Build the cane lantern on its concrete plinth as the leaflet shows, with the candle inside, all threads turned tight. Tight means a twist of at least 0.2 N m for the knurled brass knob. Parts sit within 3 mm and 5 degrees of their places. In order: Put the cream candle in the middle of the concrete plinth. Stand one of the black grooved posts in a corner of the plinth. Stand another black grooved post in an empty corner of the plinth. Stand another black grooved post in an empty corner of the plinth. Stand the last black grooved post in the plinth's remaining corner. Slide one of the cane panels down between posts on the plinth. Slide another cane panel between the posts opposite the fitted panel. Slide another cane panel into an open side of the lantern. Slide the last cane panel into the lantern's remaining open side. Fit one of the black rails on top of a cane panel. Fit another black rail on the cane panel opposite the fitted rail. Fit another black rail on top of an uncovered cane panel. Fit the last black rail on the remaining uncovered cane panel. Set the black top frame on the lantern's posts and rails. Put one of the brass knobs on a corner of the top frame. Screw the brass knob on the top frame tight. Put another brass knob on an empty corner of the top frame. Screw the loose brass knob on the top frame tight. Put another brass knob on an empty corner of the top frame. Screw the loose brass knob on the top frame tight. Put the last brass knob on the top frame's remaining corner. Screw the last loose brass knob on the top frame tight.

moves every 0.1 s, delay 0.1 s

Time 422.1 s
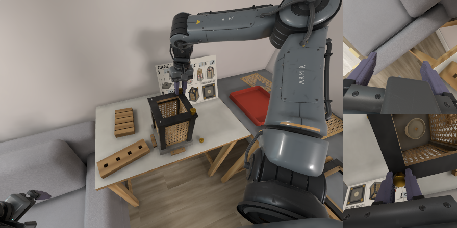C548 R515612381500600500401500483025e576527339 L387646263481596518545493589094e460635204 E437548

hold
hold
hold
hold
R500500500500478500500
R500500500500456500500
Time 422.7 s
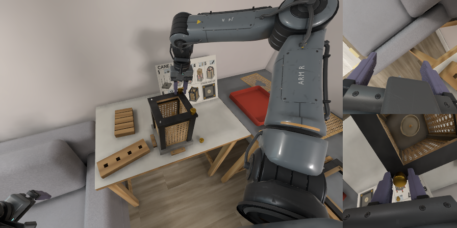C548 R515612381500600500401500489034e576527339 L387646263481596518545493589094e460635204 E437548

R500499500500449500500e494487491
R500500500500448500500
R500500500501448500500
R501500500500449500500
R501500500500449500500e497495496
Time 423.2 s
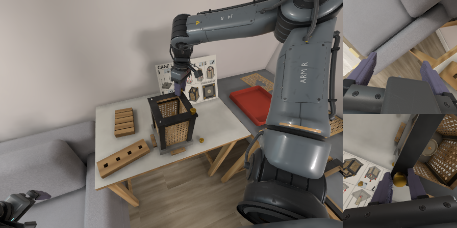C548 R515612381500600500453500412034e573521335 L387646263481596518545493589094e460635204 E437548

R500500500500449500500e498497498
R499500500500448500500e499499500
R500500500500448500500e501501501
R500500500500448500500e501500500
R500499500501449500500e500500499
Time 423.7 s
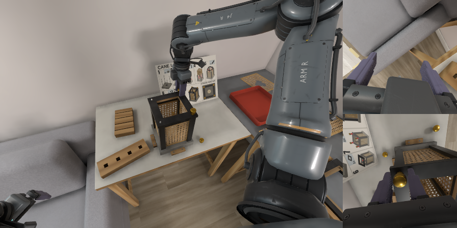C548 R515612381500600500547500412034e572520334 L387646263481596518545493589094e460635204 E437548

R500500500501449500500e499499499
R500500500500448500500e500501501
R500500500500448500500
R500500500500448500500e500500500
R500500500500449500500e501501501
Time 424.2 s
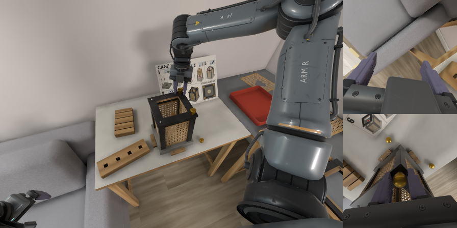C548 R515612381500600500600500491034e572519333 L387646263481596518545493589094e460635204 E437548

R500500500500449500500e501502501
R500500500501448500500e501501501
R500500500500448500500e500500500
R500500500500449500500e499500500
R500500500500449500500e499499499
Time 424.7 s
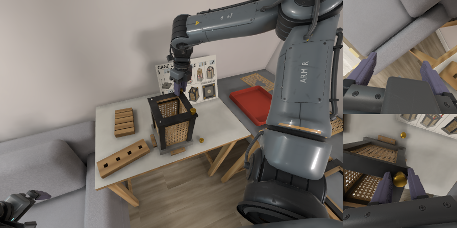C548 R515612381500600500563500578034e572520334 L387646263481596518545493589094e460635204 E437548

R500500500500448500500e501501501
R500500500500452500500
R500500500500470500500
hold
hold
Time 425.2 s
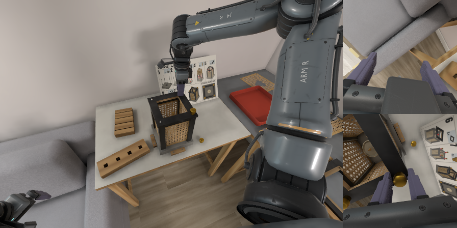C548 R515612381500600500492500600034e571519333 L387646263481596518545493589094e460635204 E437548

R500500500500500500467
hold
hold
hold
hold
hold
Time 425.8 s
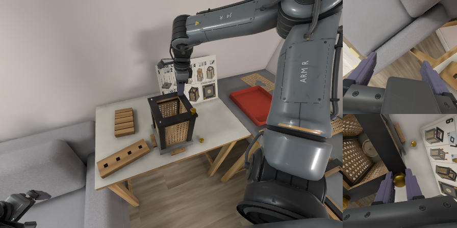C548 R515612381500600500492500600025e571519333 L387646263481596518545493589094e460635204 E437548

R500500500500504500500
R500500500500522500500
R500500500500541500500
R500500500500550500500
R500500500500552500500
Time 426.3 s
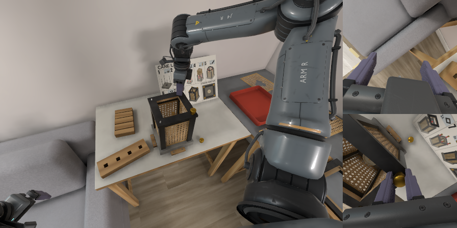C548 R515612381500600500533500594025e573521335 L387646263481596518545493589094e460635204 E437548

R500500500500551500500
R500500500500551500500
R500500500500552500500e503504503
R500500500500552500500e500498499
R500500500500551500500e500499499
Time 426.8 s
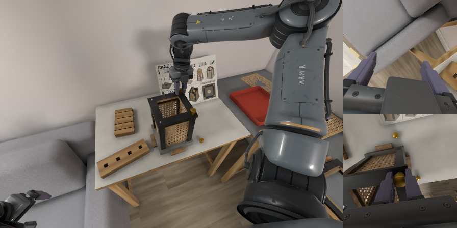C548 R515612381500600500597500524025e575526338 L387646263481596518545493589094e460635204 E437548

R500500500500551500500e500500499
R500500500500552500500e501501500
R500500500500552500500e500499499
R500500500500551500500e501499499
R500500500500551500500e502502501
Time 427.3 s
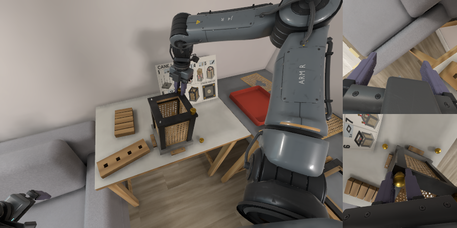C548 R515612381500600500580500441025e575525338 L387646263481596518545493589094e460635204 E437548

R500500500500552500500e501501500
R500500500500552500500e501500500
R500500500500551500500e501499499
R500500500500551500500e501500500
R500500500500552500500e500499499
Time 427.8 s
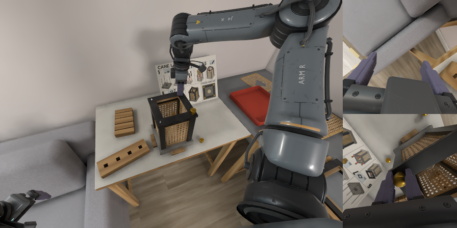C548 R515612381500600500486500401025e575526338 L387646263481596518545493589094e460635204 E437548

R500500500500552500500e501500500
R500500500500552500500e500499499
R500500500500551500500
R500500500500551500500
R500500500500548500510e501501501
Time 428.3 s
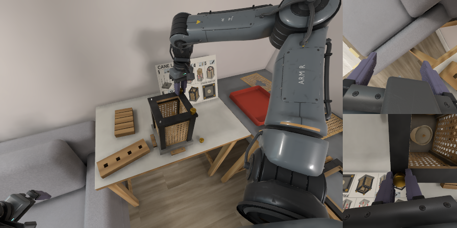C548 R515612381500600500410500457025e575526338 L387646263481596518545493589094e460635204 E437549

R500500500500531500509
R500500500500512500500
hold
hold
R500500500500500500500
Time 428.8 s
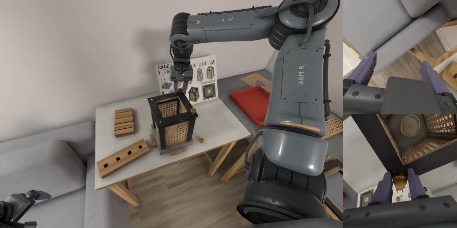C548 R515612381500600500400500494034e576527339 L387646263481596518545493589094e460635204 E437548

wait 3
R500500500500478500500e497493495
R500500500500456500500
R500499500500449500500
R500500500500449500500
R500500500500449500500e493487491
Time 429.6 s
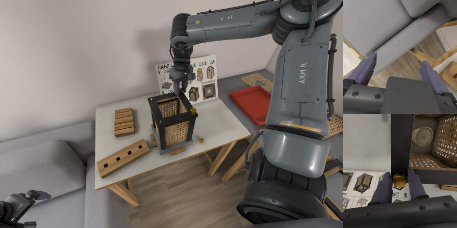C548 R515612381500600500423500437034e574523336 L387646263481596518545493589094e460635204 E437548

R500500500500449500500e496491494
R500500500500449500500e499496497
R500500500500448500500e501501500
R500500500500448500500
R500500500500449500500e500500500
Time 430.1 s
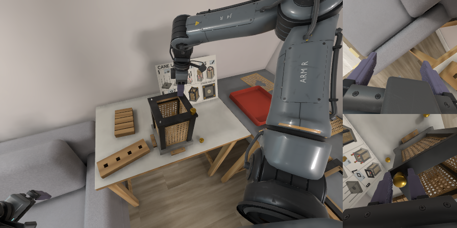C548 R515612381500600500510500400034e572520334 L387646263481596518545493589094e460635204 E437548

R500500500500449500500e501501501
R500500500500449500500e502502501
R500499500501449500500e501502501
R500500500500448500500e500500500
R500500500500448500500e499499500
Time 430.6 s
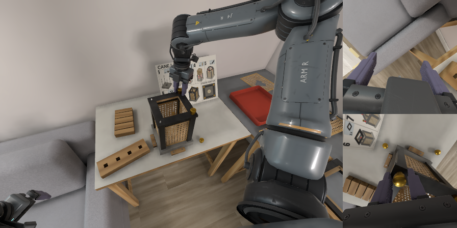C548 R515612381500600500588500452034e572520334 L387646263481596518545493589094e460635204 E437549

R500500500500449500500e499498499
R500500500500449500500e501501501
R500500500500449500500
R500500500500448500500e500500500
R500500500500448500500e501501501
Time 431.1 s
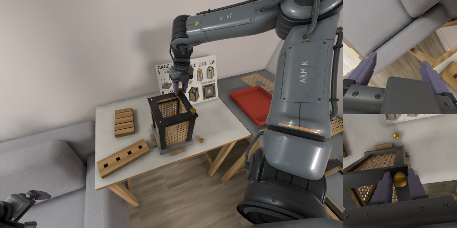C548 R515612381500600500589500546034e572519334 L387646263481596518545493589094e460635204 E437548

R500500500500449500500e501502501
R500500500500449500500e499499498
R500500500500448500500e500499499
R500500500500452500500e501500500
R500500500500470500500
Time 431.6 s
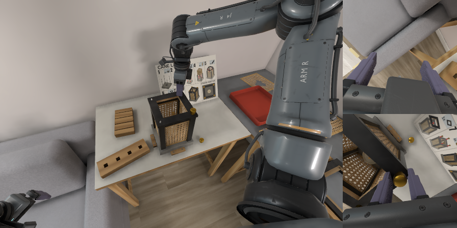C548 R515612381500600500511500599034e572519334 L387645263481596518545493589094e460635204 E437548

hold
hold
R500500500500500500467
hold
hold
hold
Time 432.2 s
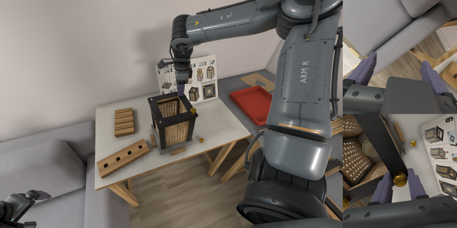C548 R515612381500600500493500600030e572519333 L387646263481596518545493589094e460635204 E437548

hold
hold
R500500500500504500500
R500500500500522500500
R500500500500540500500
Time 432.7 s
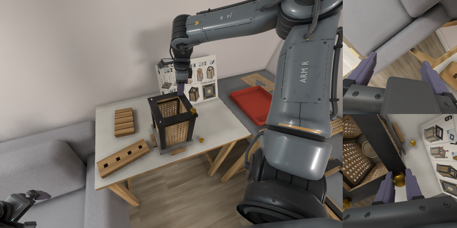C548 R515612381500600500500500600025e572519333 L387646263481596518545493589094e460635204 E437548

R500500500500548500500
R500500500500550500500
R500500500500550500500
R500500500500550501500e504506504
R500500500500550501500
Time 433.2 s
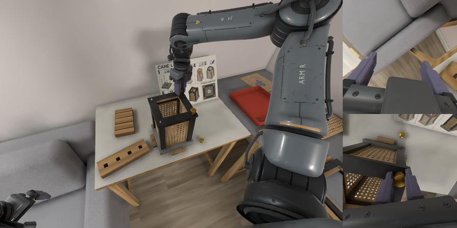C548 R515612381500600500573500568025e575525338 L387646263481596518545493589094e460635204 E437548

R500500500500550500500e501501501
R500500500500550500500e500499500
R500500500500550500500e500499499
R500500500500550500500e500500499
R500500500500550500500e500499499
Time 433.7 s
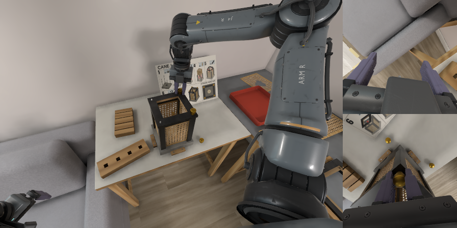C548 R515612381500600500595500470025e575526338 L387646263481596518545493589094e460635203 E437548

R500500500500550500500e501500500
R500500500500550500500e502502501
R500500500500551501500e501500500
R500500500500551501500e502500500
R501500500500551500500e500499499
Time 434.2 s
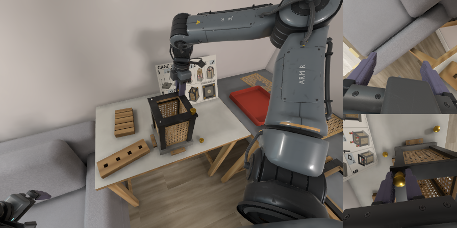C548 R515612381500600500540500408025e575526338 L387646263481596518545493589094e460635204 E437549

R501500500500551500500
R500500500500551500500e500500500
R500500500500552500500
R500500500500551500500e498498499
R499500500500551500500
